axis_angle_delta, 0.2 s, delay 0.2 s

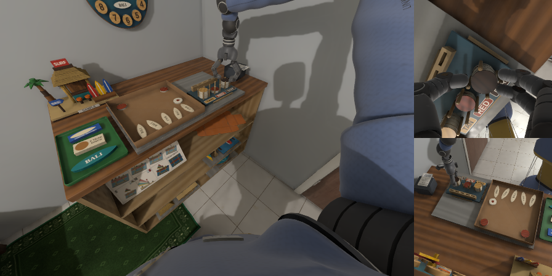R 904 -317 72, 0 0 -100, -54 -84 0, 48, tips 0 -36 159, 15 34 160, -15 35 161. Base. Camera 133 -23 455, 65 -15 -74, -23 -97 0

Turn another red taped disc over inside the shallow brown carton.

position: -0.3 0.8 1.8; rotation: -0.02 -0.20 -0.98 1.0; gripper: 4.8; thumb: 0.0 0.1 0.0; index: 0.0 0.0 0.0; middle: 0.0 0.0 0.0
